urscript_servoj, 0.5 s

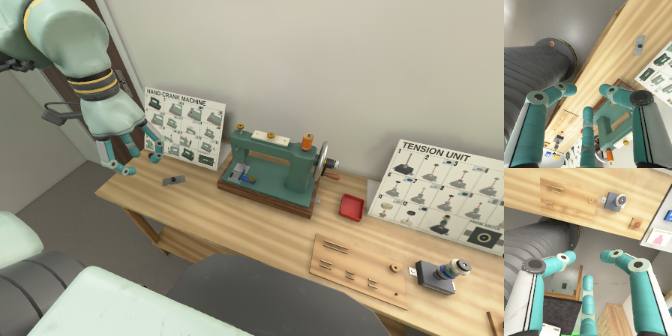R joints 105 75 -74 132 -120 141 -64, 303 -349 398, 0 0 -100, -33 -94 0, 43, tips 0 -30 147, 26 14 147, -26 15 147. L joints 140 74 -115 132 -107 123 74, 304 347 398, -1 0 -100, 50 86 0, 40, tips 0 28 146, 24 -14 147, -24 -14 146. Torso joints 466. Base. Head 19 48. Camera 98 24 700, 64 22 -74, 32 -95 0
servoj([1.8346, 1.3131, -1.2884, 2.3049, -2.0940, 2.4624, -1.1149]) # right
rq_move(177) # right
set_thumb([0.000, -0.030, 0.147]) # right
set_index([0.026, 0.014, 0.147]) # right
set_middle([-0.026, 0.015, 0.147]) # right
servoj([2.4476, 1.2974, -2.0111, 2.3010, -1.8718, 2.1454, 1.2884]) # left
rq_move(184) # left
set_thumb([0.000, 0.028, 0.146]) # left
set_index([0.024, -0.014, 0.147]) # left
set_middle([-0.024, -0.014, 0.146]) # left
set_torso([0.466])
set_base([0.000, 0.000, 0.0000])
set_head([0.3293, 0.8328])

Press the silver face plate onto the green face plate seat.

servoj([1.8338, 1.3154, -1.2905, 2.3026, -2.0960, 2.4614, -1.1196]) # right
servoj([2.4453, 1.2933, -2.0096, 2.3009, -1.8693, 2.1425, 1.2925]) # left
set_thumb([0.000, 0.027, 0.146]) # left
set_middle([-0.023, -0.014, 0.146]) # left
set_base([0.008, 0.137, -0.1243])
